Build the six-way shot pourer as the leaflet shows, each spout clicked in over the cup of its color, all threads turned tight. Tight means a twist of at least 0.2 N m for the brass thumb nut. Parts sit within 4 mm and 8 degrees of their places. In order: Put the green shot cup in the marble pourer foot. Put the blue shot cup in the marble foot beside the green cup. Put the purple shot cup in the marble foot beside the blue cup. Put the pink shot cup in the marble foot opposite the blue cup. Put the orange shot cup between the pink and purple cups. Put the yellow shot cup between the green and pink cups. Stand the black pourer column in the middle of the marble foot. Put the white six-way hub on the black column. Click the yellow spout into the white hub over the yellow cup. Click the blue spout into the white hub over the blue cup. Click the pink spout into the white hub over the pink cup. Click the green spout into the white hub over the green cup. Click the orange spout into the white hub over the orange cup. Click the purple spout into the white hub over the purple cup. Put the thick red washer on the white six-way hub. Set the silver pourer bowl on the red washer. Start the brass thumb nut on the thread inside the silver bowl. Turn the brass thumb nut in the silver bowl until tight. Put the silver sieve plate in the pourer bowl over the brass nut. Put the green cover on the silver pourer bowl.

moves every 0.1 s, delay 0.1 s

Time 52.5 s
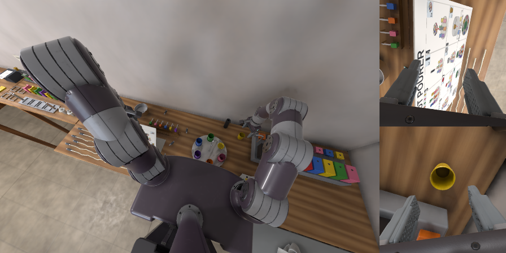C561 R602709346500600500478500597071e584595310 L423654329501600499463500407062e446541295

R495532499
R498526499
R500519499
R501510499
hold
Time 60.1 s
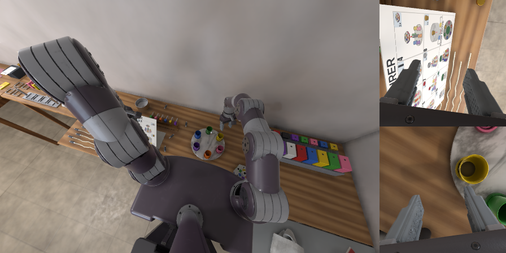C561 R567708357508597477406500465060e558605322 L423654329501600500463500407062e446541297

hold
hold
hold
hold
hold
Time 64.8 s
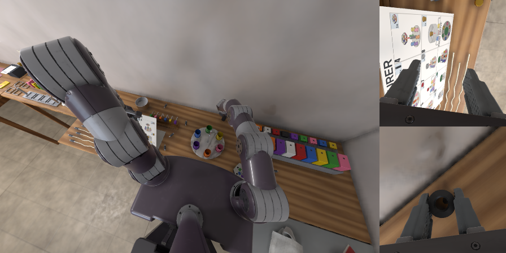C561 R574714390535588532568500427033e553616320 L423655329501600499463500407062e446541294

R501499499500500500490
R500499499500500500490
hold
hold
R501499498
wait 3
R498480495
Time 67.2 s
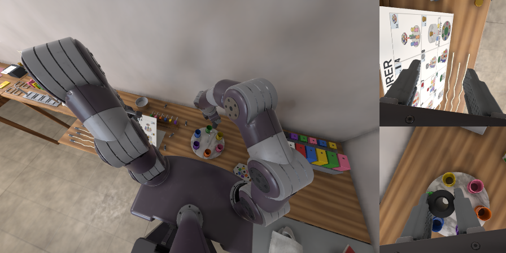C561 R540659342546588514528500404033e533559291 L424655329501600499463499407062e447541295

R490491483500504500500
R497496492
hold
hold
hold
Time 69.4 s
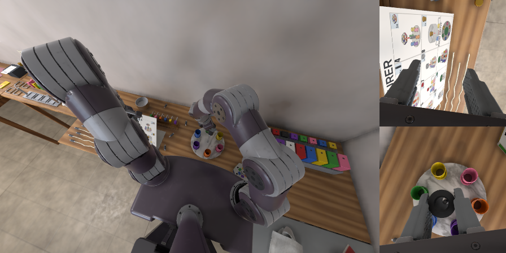C561 R536673337547588511523500403033e527566294 L424655329501600499463500407062e447541295

R501523498
R501529499
R501537499
R500542499
R500543499
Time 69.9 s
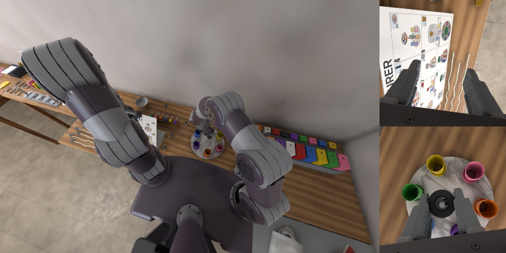C561 R536690337547588510523499403033e524577300 L424655329501600499463500407062e447541295

R500539500
R501532499
R501523500
R501516499
R500510500
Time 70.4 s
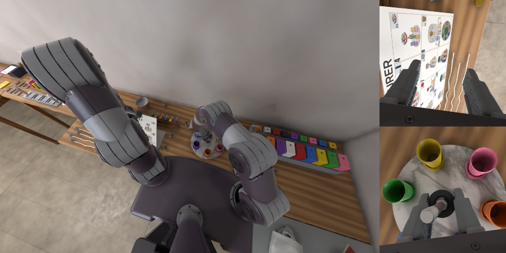C561 R536707337547588511523500403033e522593305 L424655329501600499463500407062e447541295

R500506500500500500521
hold
hold
R501499499
hold
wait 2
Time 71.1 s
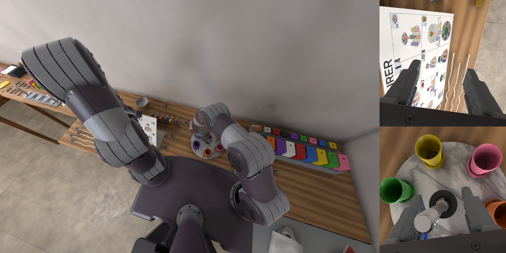C561 R536710337547588511523500403054e521596305 L424655329501600499463500407062e447541295

R501488498
R501475497500502501500
R505467495499510507500
R511467490498519514503
R524478484499527519500
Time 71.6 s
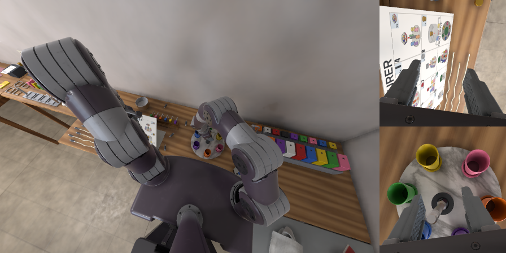C561 R537700336542591506514500401054e524587304 L424655329501600499463500407062e447541295

R537490479500531522500
R543498477503533523500
R544499477505534522500
R546500476505534515500
R548500474504535508500
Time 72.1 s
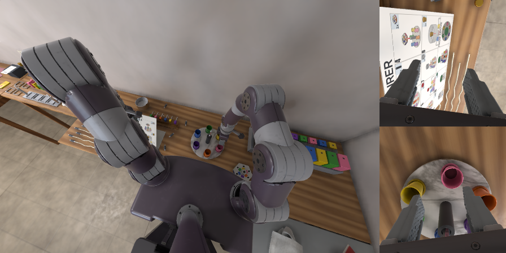C561 R556696325504600498457500410057e550573304 L423655329501600499463500407062e446541295

R548502469502536503500
R546503465500536500500
R542505460499537499500
R538507456500537499500e533505475 Le500499500
R531510452500536500500
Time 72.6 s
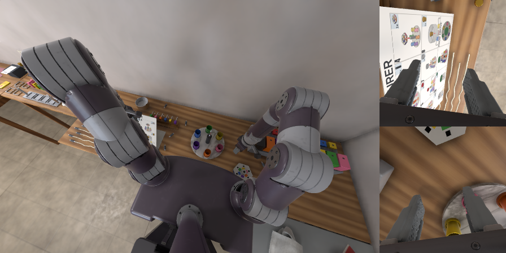C561 R579697308500600500411500455057e573571298 L423655329501600499463500407062e446541295

R525512449500536500500e535510480 Le501500500
R520515448500536500500
R516519451499534500500
R512523462499529500500
R507524475499523500500
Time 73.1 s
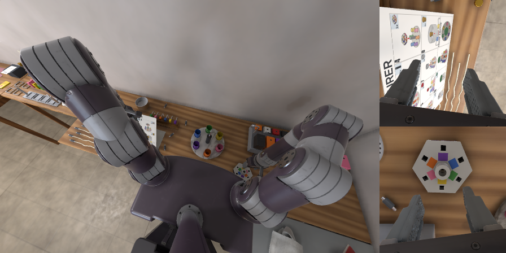C561 R591705283499600500401499516057e592577286 L423654329501600499463500407062e446541295

R503516487499514500500
hold
hold
hold
hold
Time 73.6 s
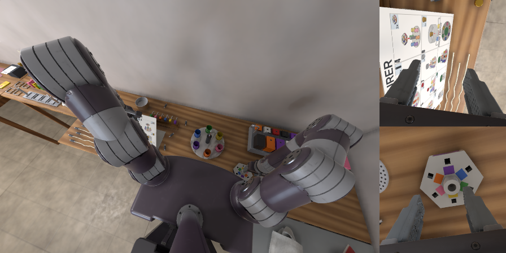C561 R592710278499600500406499533057e598584283 L423654329501600499463500407062e446541295

hold
hold
R499499500
hold
hold
R500500500
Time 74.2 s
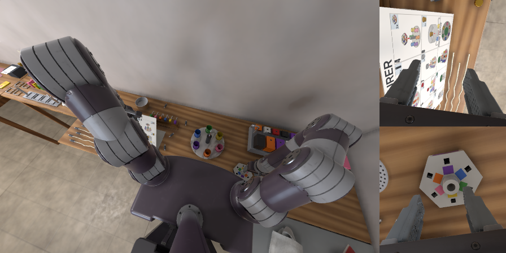C561 R592710278499600500405500533057e597583283 L423654329501600499463500407062e446541295

hold
R497507502
R492519506
R491527507
R494529505
R498526501
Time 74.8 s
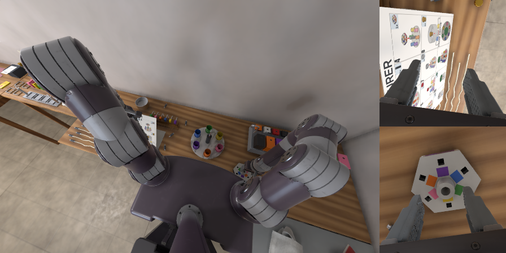C561 R589717281499600499405500533057e597591288 L423654329501600499463500407062e446541295

R500521500
R500514499
hold
hold
hold
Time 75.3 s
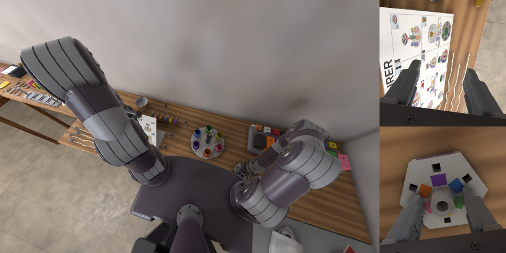C561 R589727281499600500405499533057e597601290 L423654329501600499463500407062e446541295

R500499499500500499460
R500500499500500500460
R500500499500500500460
R500500499501500500471
hold
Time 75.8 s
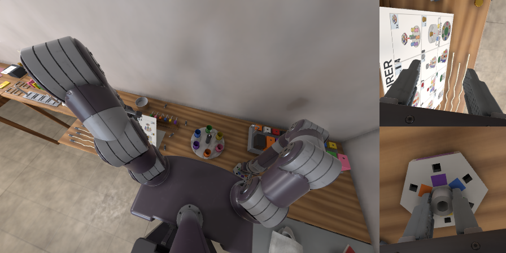C561 R589727281500600500405500533030e597601290 L423654329501600499463500407062e446541295

R500500500500500500500
hold
hold
hold
R495482501
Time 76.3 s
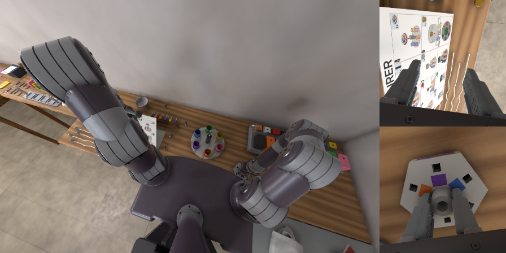C561 R589727281500600500405500533030e597601290 L423654329501600499463500407062e446541295

R489465503500502500500
R477459508500507500500
R465461512500512500500
R456465515500515501500
R452469517501515501500
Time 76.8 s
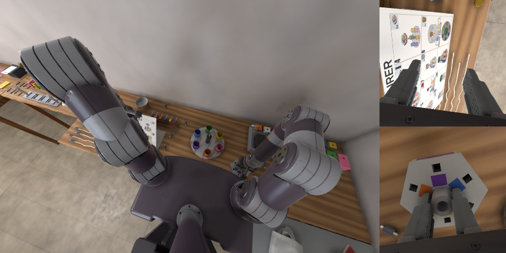C561 R578710285501600499410501544030e585586294 L423654329501600499463500407062e446541295

R452472517501515501500
R452473516500515501500
R452473517500516502500
R451473517501516502500
R452472517501516501500e457474490 Le500501500
